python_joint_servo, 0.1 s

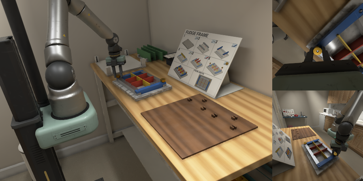R joints -74 35 -37 115 32 41 142, 370 320 58, 0 -1 -100, 82 -58 0, 28. Torso joints 542. Camera 32 -884 513, 31 85 -42, 91 -39 -12
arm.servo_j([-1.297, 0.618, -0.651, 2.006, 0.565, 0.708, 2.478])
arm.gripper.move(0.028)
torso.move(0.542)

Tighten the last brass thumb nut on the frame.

arm.servo_j([-1.298, 0.618, -0.653, 2.006, 0.567, 0.709, 2.484])
arm.gripper.move(0.039)
